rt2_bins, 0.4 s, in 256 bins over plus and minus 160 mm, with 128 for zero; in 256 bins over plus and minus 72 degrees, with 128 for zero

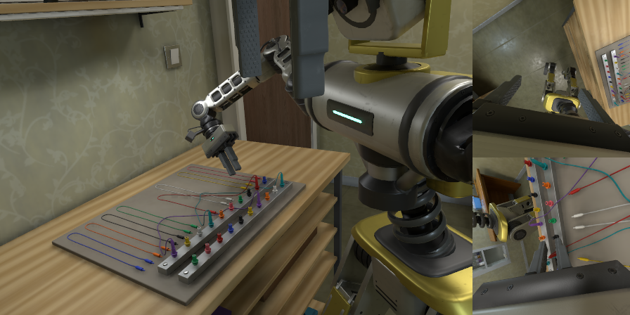R 170 -483 906, -19 69 -70, 51 -55 -67, 17. L 295 173 1268, 0 0 -100, 0 -100 0, 110. Base. Camera 411 460 1312, -24 -90 -36, -95 29 -10

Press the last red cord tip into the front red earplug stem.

0 167 143 131 89 176 73 215 128 128 128 128 128 128 0 128 128 128
